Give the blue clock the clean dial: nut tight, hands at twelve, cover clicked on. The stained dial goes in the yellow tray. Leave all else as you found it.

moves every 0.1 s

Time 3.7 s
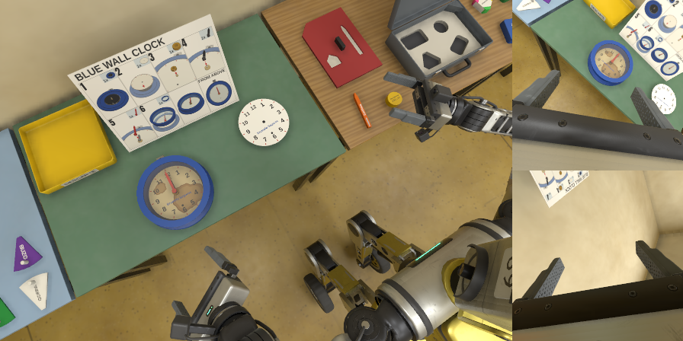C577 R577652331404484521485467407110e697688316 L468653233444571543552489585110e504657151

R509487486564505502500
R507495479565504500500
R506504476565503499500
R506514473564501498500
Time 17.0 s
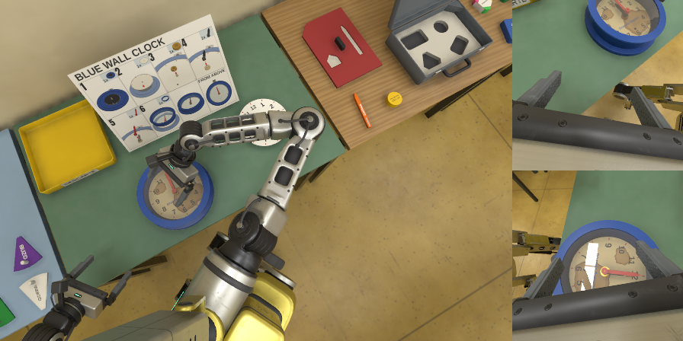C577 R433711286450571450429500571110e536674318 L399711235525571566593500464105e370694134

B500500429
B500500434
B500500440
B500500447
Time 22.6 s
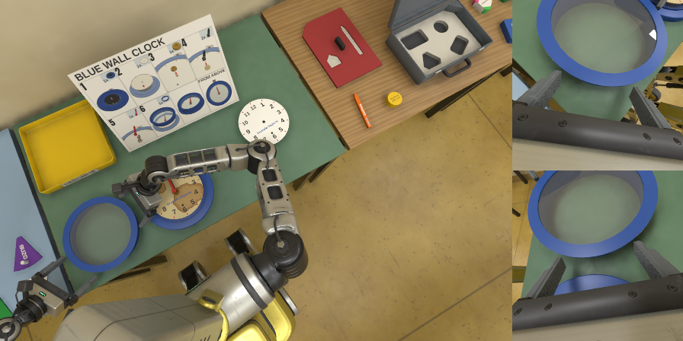C577 R403730274444571457439500579105e504703309 L367729232534571562588500452105e367665133

R505481504 L497481494
R503488502 L498488497
R501494501 L499494499
hold
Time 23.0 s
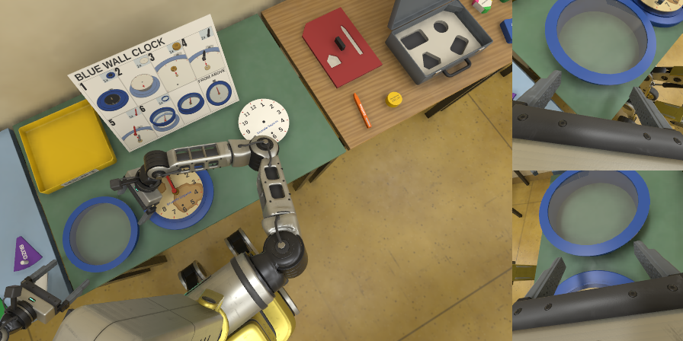C577 R405724275444571457439500579105e505701310 L366723230534571562588500452105e369662131

hold
R500500500
R500499500500500500460 L500500500500500500460
R501494500500500500460 L501496501500500500460
R502489501500501500460 L505493504500501500460
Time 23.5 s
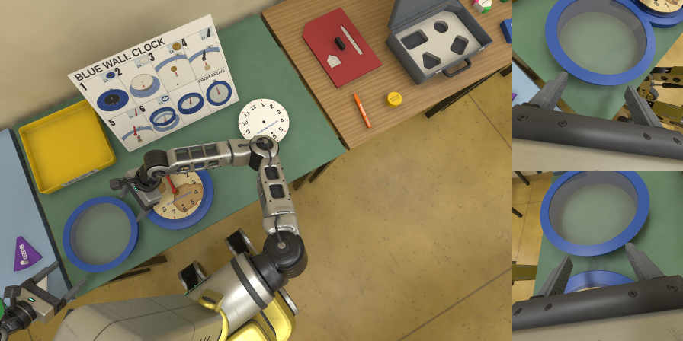C577 R405722275444571457439500579067e505700310 L366723230534571562588500452072e369662131

R508490504500503500468 L517494515500504500460
R514494507500505500500 L530497527500506500460
R518497509500507500500 L537499534500508500466
R519499509500508500500e525495504 L539499536500508500500
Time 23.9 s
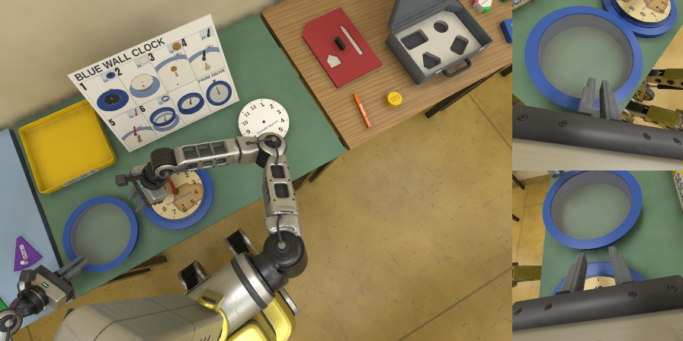C577 R410719278441571462445500584035e512698312 L378721240539571559583500445000e363670137

R519500509500508500500 L540500536500508500500
R519500509500508500500 L540499536500508500500
R519501509499508500500 L540499536500508500500e486537550
R519501510499507500500 L540500536500509500500e490531554
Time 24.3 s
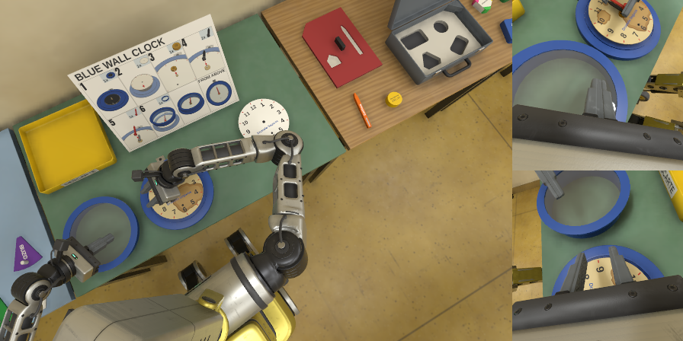C577 R419719282436570469456500590035e523697312 L396721256546571553576500435000e356689157

R519500510500507500500 L539500536500509500500e495527557
R519500509500508499500 L540500536501508500500e500523558
R519500509500508499500 L540500536501508500500e504518558
R519500509500508500500 L539501535500508500500
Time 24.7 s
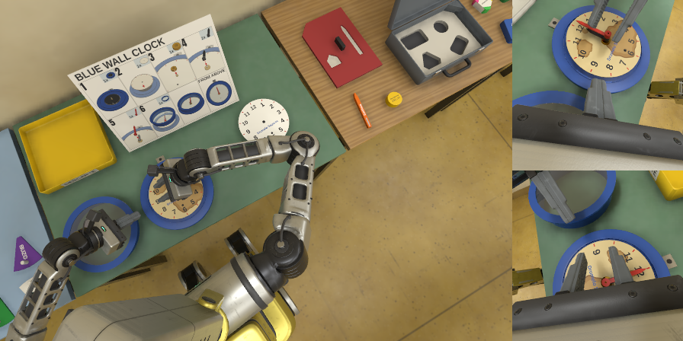C577 R427719286433571477467500594035e534695311 L414721272553571547566500425000e356700183

R517502508500507500500 L536505532500508500500
R515504507500506500500 L530509527500508500500
R508504505500505500500 L517513515500505500500
R503504501 L505513504501502500500
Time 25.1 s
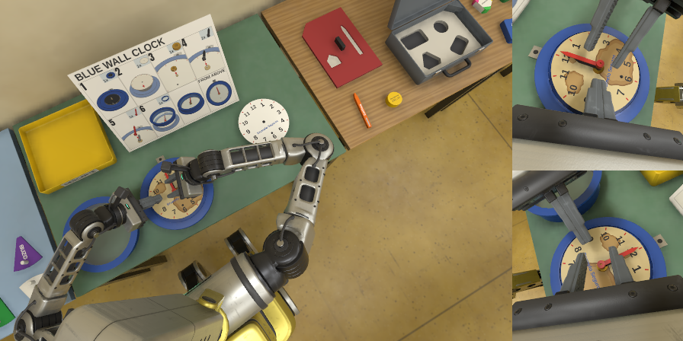C577 R434721289431571484477500597035e542694309 L427725283557571540558500418000e361704200

R500503499500501500500 L500509499501501499500
hold
L500500500500500500500
hold
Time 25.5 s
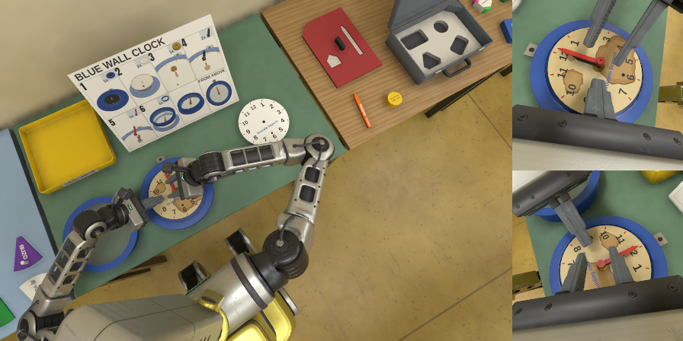C577 R434721289431571484478500597035e542694308 L427727283558571540557500418000e362705199

R500501500
R500505500 L500502501
R500509500 L499506501
R500513501 L499510500
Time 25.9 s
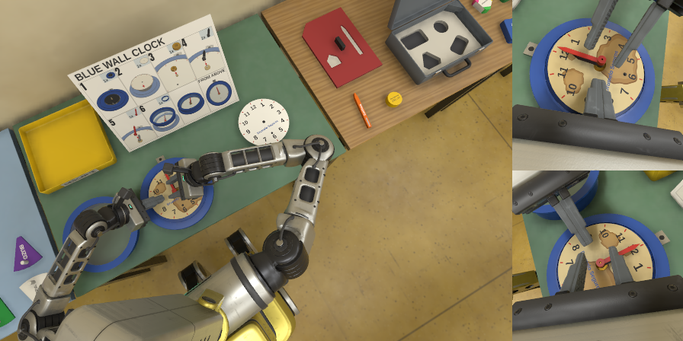C577 R434724289431571484478500597035e542695308 L427729283558571540557500418000e362706199

R500514500 L500513500
R500509500 L500512500
R500503500 L500508500
L500505500
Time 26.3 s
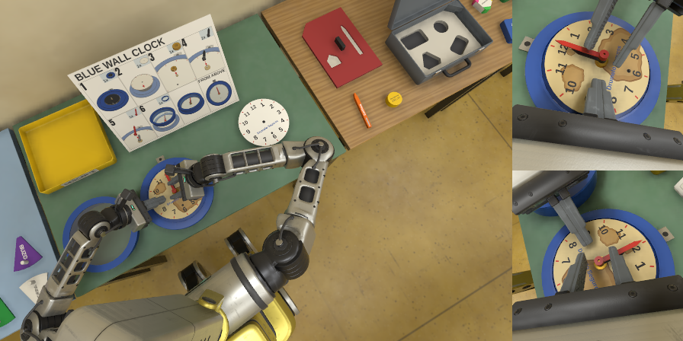C577 R434727289431571484478500597035e543697307 L427732283558570541557500418000e362707198

hold
hold
R500500500500500500466
hold
hold
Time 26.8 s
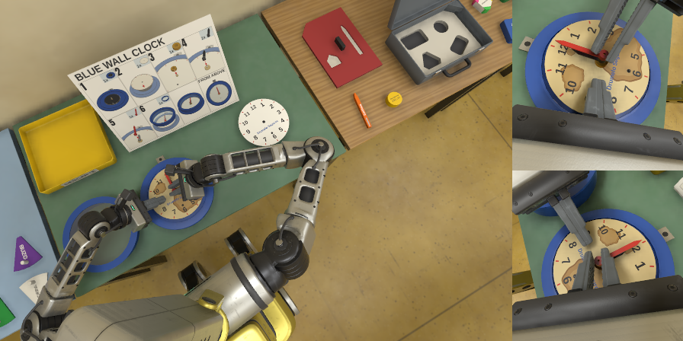C577 R434727289431571484478500597012e543697307 L427732283559570541557500418000e362708198

hold
R500498500
R500495500
R500491500
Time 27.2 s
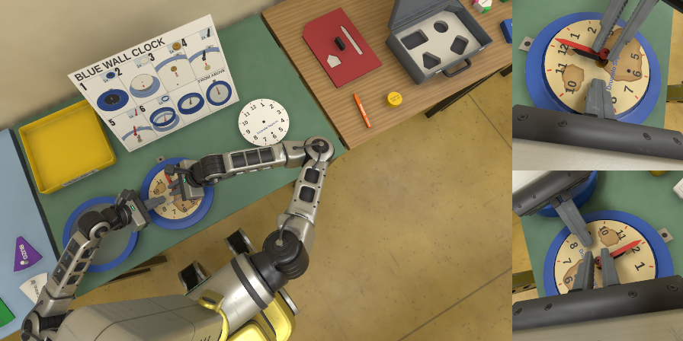C577 R434726289431571484478500597012e543696308 L427732283559570541557500418000e362708198

R500486501
R500486501
R499489500
R499493500
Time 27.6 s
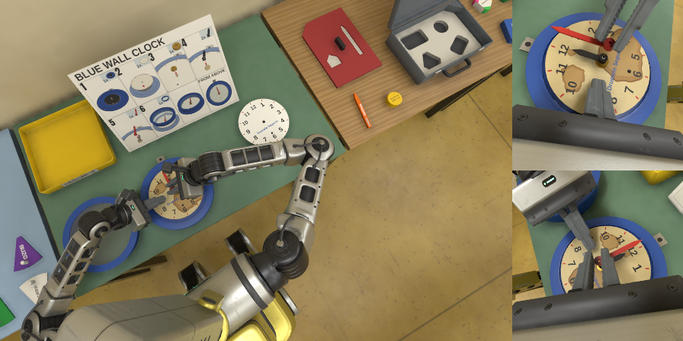C577 R434721289431571484478500597012e542695308 L427732283559570541557500418000e362708198

hold
hold
hold
R505501504
R513501508
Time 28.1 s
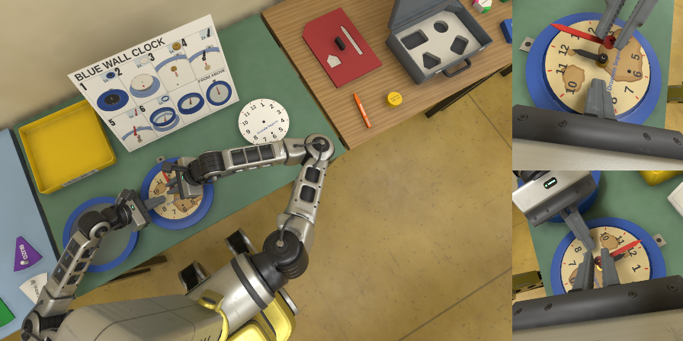C577 R434720289431571484478500597012e543694308 L427732283559570541557500418000e362708198

R524502514
R532503519
R538504522
R541504523
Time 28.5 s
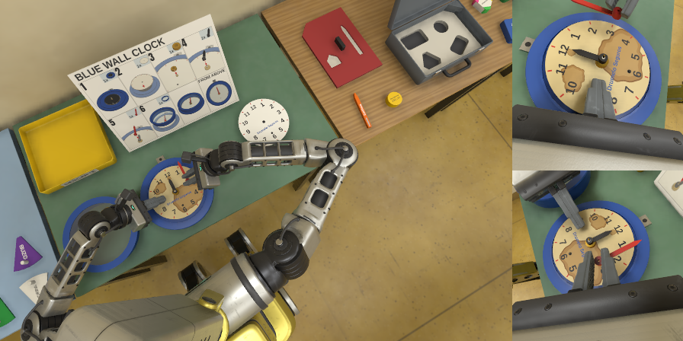C577 R446721295431570484478500597012e558688302 L427732283559570541557500418000e362708198

R542504524
R540505524
R536511522500500499500
R530518518
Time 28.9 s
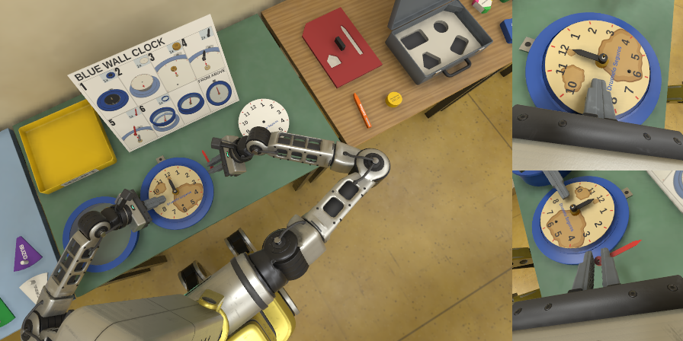C577 R466724306431571484478500598012e572678292 L427732283559570541557500418000e362708198

R517526511
R506529504
R501525501
R500517500
